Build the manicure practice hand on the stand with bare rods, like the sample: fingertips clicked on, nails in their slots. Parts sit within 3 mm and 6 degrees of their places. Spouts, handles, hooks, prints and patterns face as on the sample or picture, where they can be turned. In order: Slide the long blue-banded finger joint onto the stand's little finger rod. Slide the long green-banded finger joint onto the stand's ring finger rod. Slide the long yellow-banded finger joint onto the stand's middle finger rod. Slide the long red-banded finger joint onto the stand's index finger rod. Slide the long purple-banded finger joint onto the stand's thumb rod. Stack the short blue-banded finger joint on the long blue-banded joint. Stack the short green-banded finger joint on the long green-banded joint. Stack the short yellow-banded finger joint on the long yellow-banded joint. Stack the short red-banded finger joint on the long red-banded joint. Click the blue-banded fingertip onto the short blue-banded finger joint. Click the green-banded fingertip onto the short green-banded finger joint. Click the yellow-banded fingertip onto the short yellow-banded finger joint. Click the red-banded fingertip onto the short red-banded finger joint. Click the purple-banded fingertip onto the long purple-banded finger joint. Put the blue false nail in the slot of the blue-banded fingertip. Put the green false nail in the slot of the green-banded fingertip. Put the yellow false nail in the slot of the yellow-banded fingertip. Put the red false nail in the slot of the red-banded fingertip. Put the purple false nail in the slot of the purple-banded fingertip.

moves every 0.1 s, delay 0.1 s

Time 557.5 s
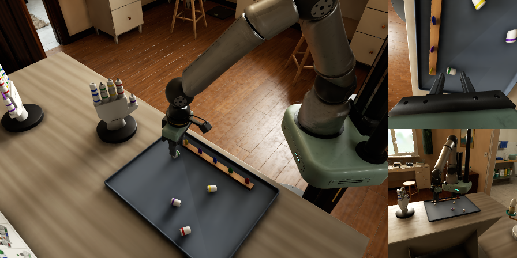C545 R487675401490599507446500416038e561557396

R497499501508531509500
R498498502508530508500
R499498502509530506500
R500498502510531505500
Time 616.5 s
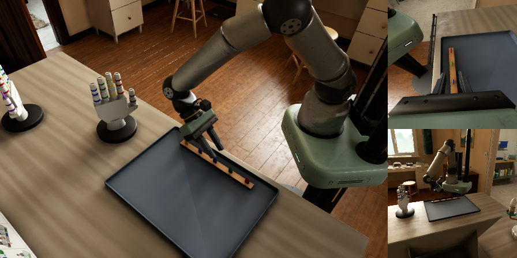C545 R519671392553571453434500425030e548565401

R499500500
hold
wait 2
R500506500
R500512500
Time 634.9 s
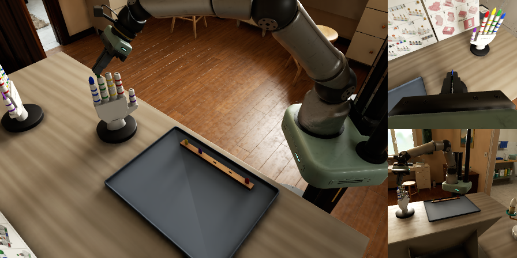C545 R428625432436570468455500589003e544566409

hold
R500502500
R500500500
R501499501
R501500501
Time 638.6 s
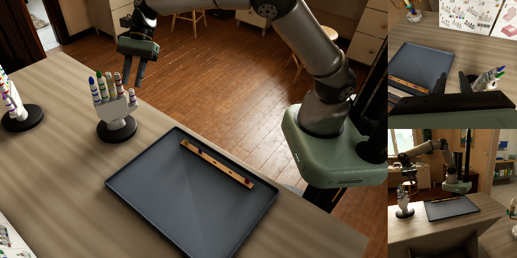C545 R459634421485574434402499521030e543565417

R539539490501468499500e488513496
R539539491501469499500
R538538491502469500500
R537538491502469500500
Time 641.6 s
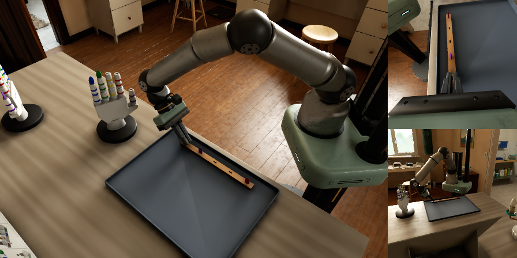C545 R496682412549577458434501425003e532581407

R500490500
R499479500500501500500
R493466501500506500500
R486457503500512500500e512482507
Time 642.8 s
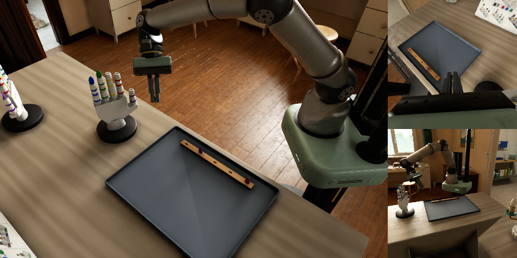C545 R466637422495577436400501509003e544564417

R463464513500533501500e510492496
R463468514500533501500
R463475514500533500500
R464483516500533500500
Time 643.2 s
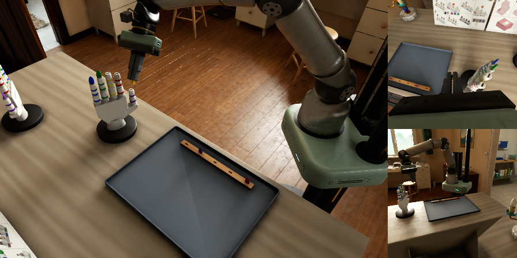C545 R450623428464577447417501556003e548562415

R465491515500532501500
R467496515501530501500
R475499512501524501500
R484501508500516500500e496507488
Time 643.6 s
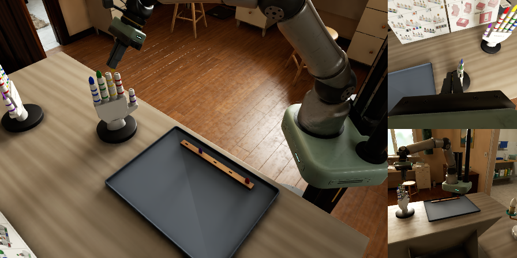C545 R436620435445576467449500586003e547563410

R492502503500508500500
hold
hold
hold
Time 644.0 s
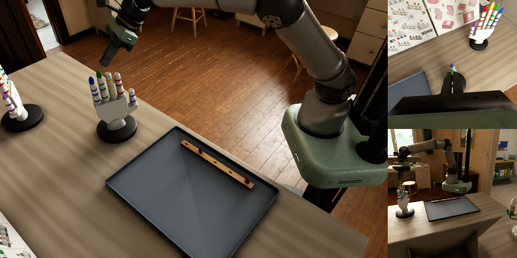C545 R434620436442576471455500589003e546564408

R500500500
hold
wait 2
R500505500
R500509500
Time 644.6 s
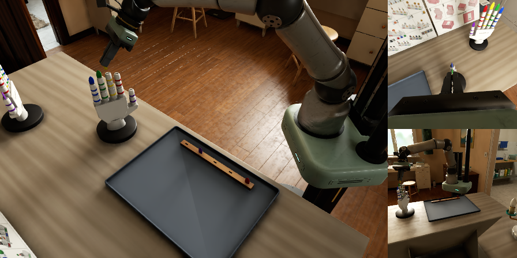C545 R434621436442576471455500589003e546565408

R500508500
R501506500
R501505500
R500504500
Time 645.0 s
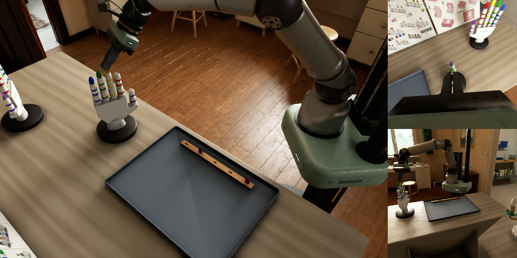C545 R435624436442576471455500589003e546565408

hold
hold
hold
R500504500
R500507500
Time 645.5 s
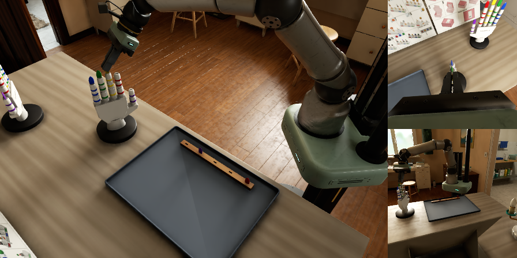C545 R435625436442576471455500589003e546565408

R499508500
R498508500
R499504500
R500500500
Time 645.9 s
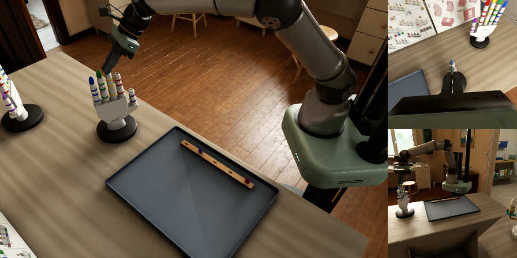C545 R435626436442576471455500589003e545565408

hold
hold
R500500500500500500527
hold
hold
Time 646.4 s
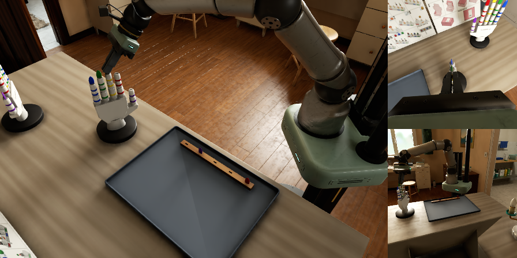C545 R435627436442576471455500589024e545565408

hold
hold
hold
R500494500
R500484500
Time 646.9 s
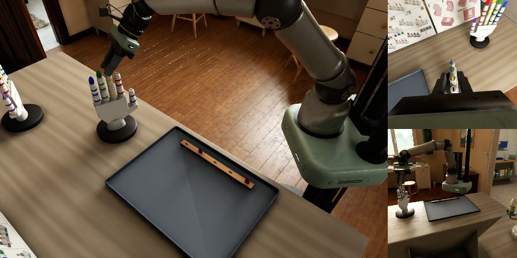C545 R435626436442576471455500589030e546565408

R506478496500496500500
R516477489500491500500
R528487482500485500500e518485501
R538507476499480501500e519485500
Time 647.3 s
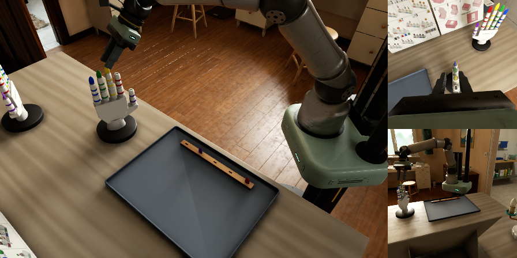C545 R439617432445576466447500585030e551560409

R542521473499477501500
R543525472499477500500
R544525472499477500500
R545524473499476500500
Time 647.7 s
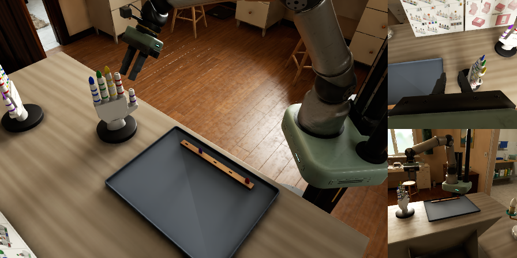C545 R460627419461575447419500559030e559554410

R546524473499476500500
R545525473499477500500
R545525474500477500500e505499496
R545524475499476499500
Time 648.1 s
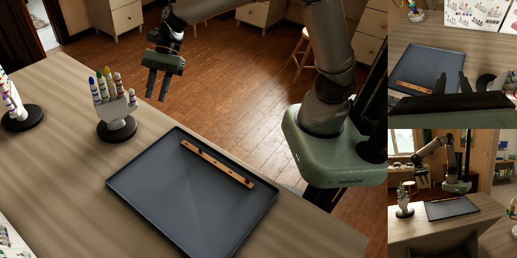C545 R478637408479574436405499531030e563552410

R545524474499476499500
R544524475499477500500
R545524476499477500500
R545524476499477499500
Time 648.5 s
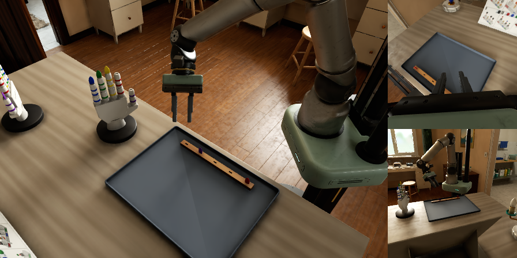C545 R497647396503573432400499495030e564552408

R545524476499476499500e499504487
R545524476499476499500e499504485
R545524477500477499500e500504486
R545524478500477499500e500505485
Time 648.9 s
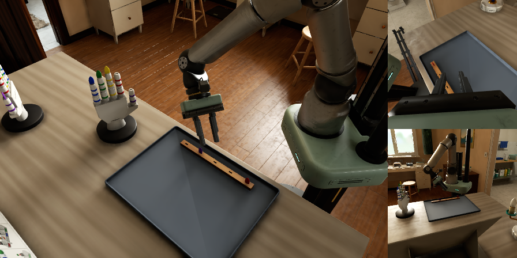C545 R517658385528572436408500460030e564553403

R544524478499477499500e500507483
R542523479499478499500e500507482
R536520482499481499500
R526514487500487500500
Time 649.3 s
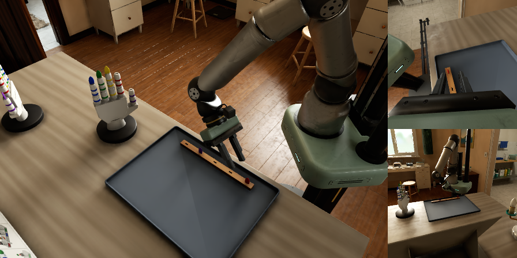C545 R538669374550571450429500429030e563556395

R514508493500492500500
R506502498
hold
hold
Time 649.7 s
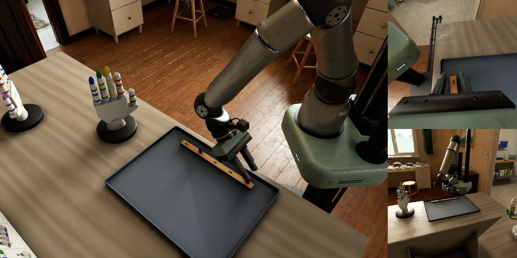C545 R542671372553571454434500425030e564557394

hold
hold
R500506500
R500512500
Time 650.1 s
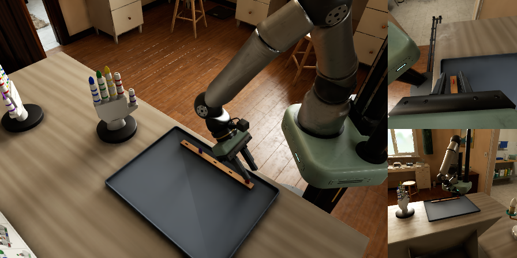C545 R542672373553571453434500425030e563558393

R499517500
R500520500
R500517500
R500511501
